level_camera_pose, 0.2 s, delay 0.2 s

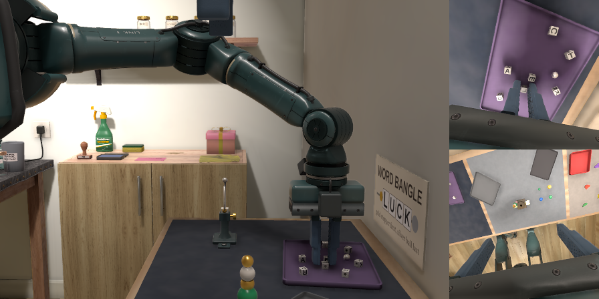R -5 -52 386, 0 100 0, -3 0 -100, 110. L 160 281 746, 0 100 0, 100 0 -3, 14. Base. Camera 1008, 0 14 99, 100 0 0
R499487346500600500497500400110 L540570437500600500600500497014 B500500500

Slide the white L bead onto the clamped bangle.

L540571437500600500600500498014
